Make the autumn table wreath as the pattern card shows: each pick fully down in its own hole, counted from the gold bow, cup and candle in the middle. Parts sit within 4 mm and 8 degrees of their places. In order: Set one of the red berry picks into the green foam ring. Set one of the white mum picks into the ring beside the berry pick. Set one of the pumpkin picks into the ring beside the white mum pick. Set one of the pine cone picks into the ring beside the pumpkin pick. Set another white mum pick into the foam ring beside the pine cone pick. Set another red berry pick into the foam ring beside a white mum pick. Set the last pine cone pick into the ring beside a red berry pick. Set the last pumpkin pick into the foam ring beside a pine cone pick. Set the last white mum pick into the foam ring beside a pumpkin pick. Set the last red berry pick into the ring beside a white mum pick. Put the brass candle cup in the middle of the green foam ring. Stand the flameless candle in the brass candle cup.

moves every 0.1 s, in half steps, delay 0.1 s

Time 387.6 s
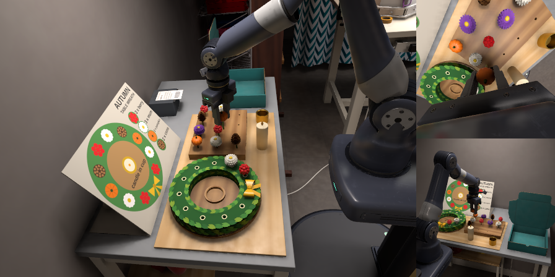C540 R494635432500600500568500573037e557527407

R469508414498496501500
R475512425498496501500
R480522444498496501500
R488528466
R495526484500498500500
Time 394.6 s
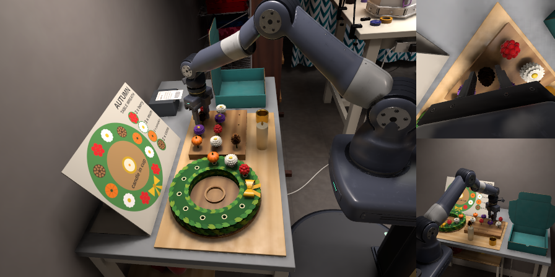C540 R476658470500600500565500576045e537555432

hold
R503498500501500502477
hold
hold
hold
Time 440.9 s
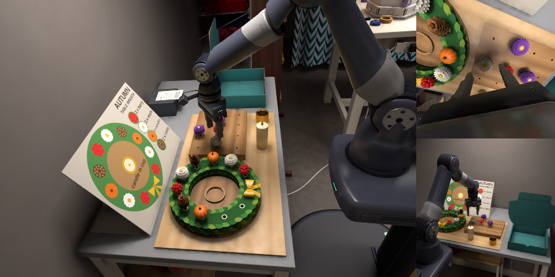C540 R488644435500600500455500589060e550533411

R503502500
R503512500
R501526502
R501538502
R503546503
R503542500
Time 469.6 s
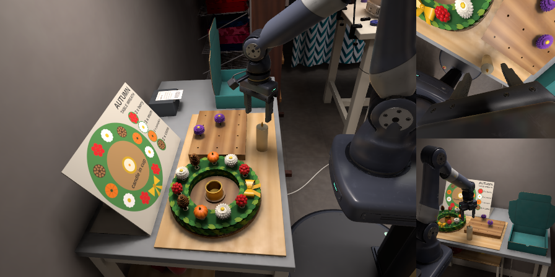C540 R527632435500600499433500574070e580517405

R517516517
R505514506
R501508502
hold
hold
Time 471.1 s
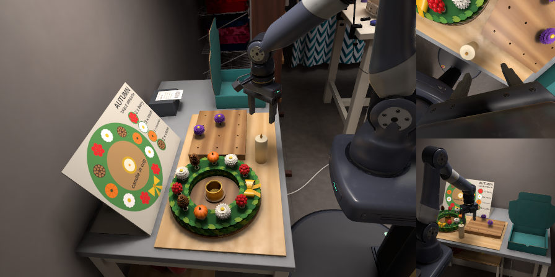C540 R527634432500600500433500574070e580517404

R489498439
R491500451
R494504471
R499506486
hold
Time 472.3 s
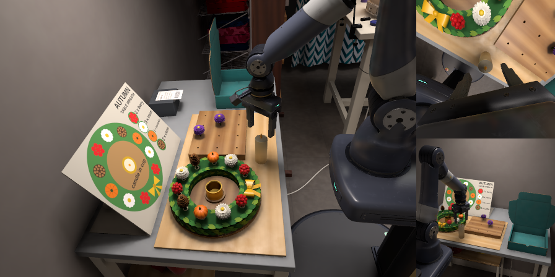C540 R525639421500600500433500574070e576518402

R502554499
R501546502
R501534502
R503526500500500500486
R502516499
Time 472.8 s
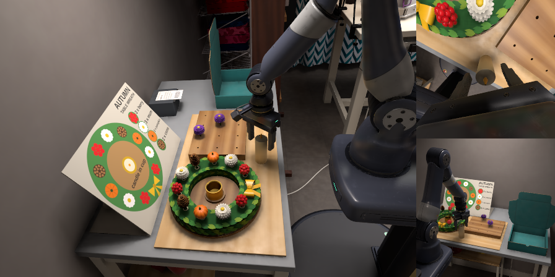C540 R525652421500600500433500574070e566522406

R500508500
hold
hold
R503498500500500500473
hold
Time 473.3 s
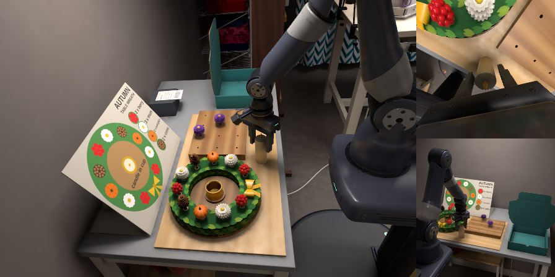C540 R525653421500600500433500574052e565522406

hold
R500500500
hold
hold
R500486500
R500470500
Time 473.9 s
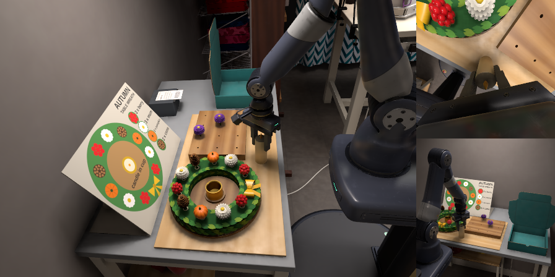C540 R525653421500600500433500574039e566522406

R497444497
R491424492
R474418477
R457426463
R442444451
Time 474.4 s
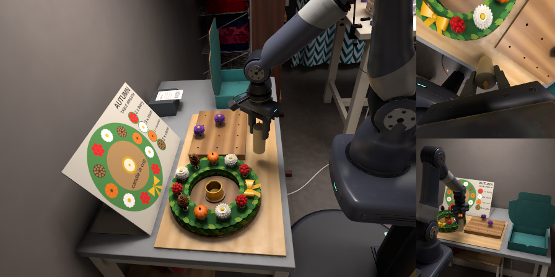C540 R521636417500600500433500574039e577517399

R432460442
R428478437
R424490433
R426500434
R427504436
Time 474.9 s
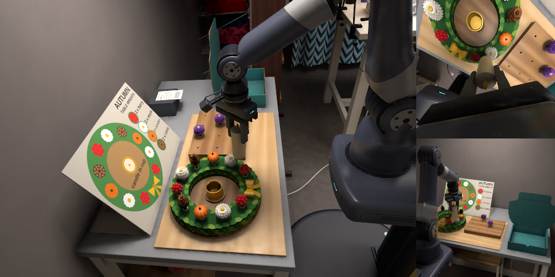C540 R502628401501600500433500574039e567520394

R432508439
R439512444
R454518460
R467524472
R484522487
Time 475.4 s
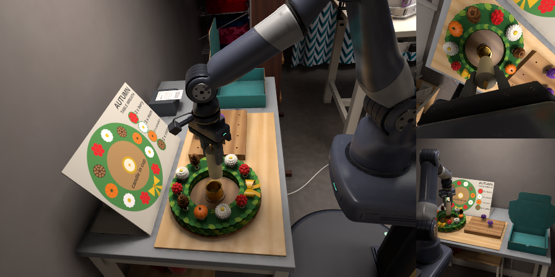C540 R486632386501600500433501574039e554527389

R497518497
R503508500501500502500
hold
hold
hold
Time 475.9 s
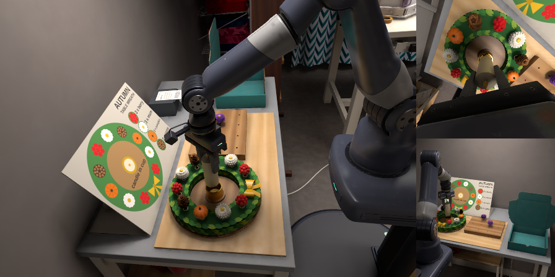C540 R484635385500600500433500574039e553528389

hold
R503498503
hold
R503498503
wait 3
R502506499
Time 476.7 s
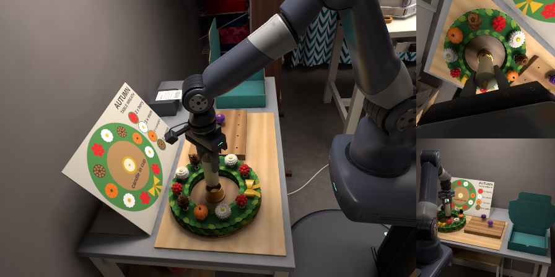C540 R484635385500600500433500574039e553528389

R503516497
R503520497
R503522497
R502524499
R501526502
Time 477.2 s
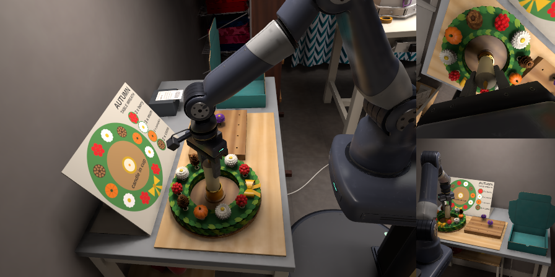C540 R484641385500600501433500574039e550530388

R501530502
R503532500
R503526500
R503518500
R501512502
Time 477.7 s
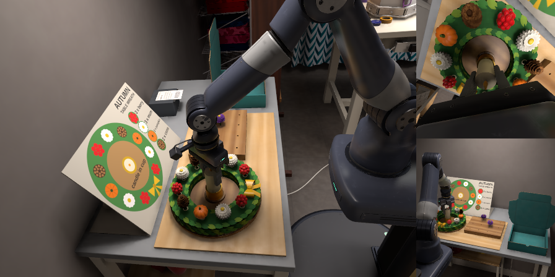C540 R484649385500600501433500574039e546533388

R501506502
R501504502
hold
hold
R501498502
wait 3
R501500502500500500515
hold
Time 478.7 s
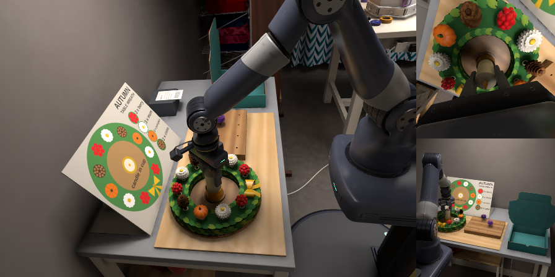C540 R484649385500600500433500574039e546533388

hold
R503498500
R503494500
R502486499
R500470500500500500536
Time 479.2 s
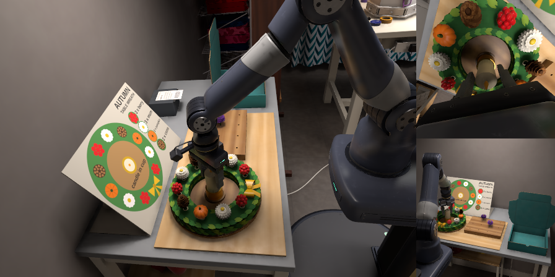C540 R484648385500600500433500574054e546533388

R501446502
R504424502
R507410502
R518410500
R539418504
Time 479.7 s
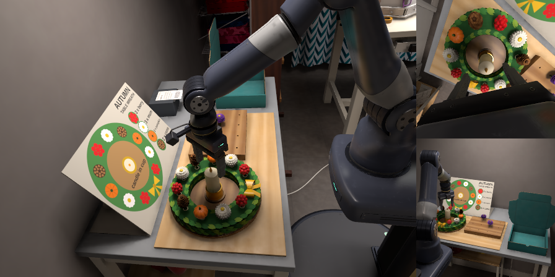C540 R485631385500600500433500574086e557525389

R559434506
R569456506
R568474504
R558488504
R545494505
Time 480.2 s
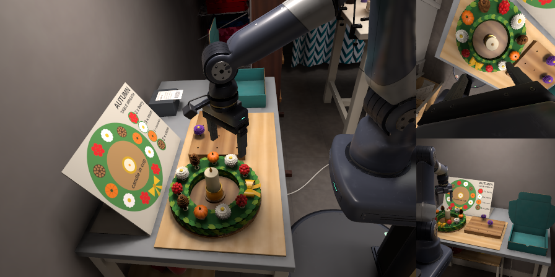C540 R501617386500600500433500574090e576517390

R529498504
R518498503
hold
hold
hold
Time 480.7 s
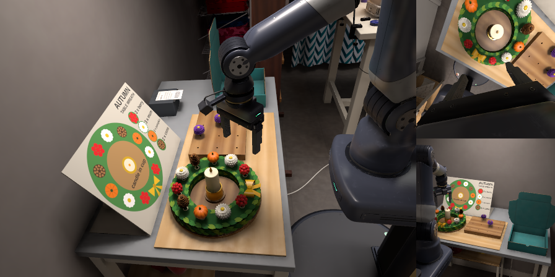C540 R507617386500600500433500574090e579516391

hold
hold
hold
hold
hold
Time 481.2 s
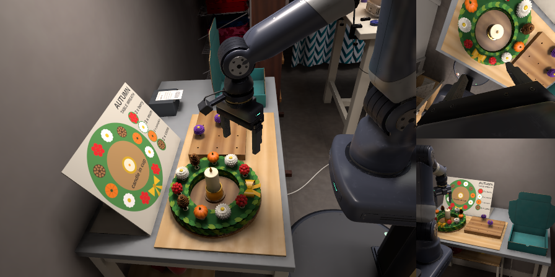C540 R507617386500600500433500574090e579516390

hold
hold
hold
hold
hold
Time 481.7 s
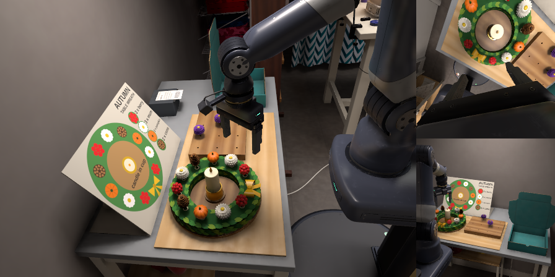C540 R507617386500600500433500574090e579516390

done
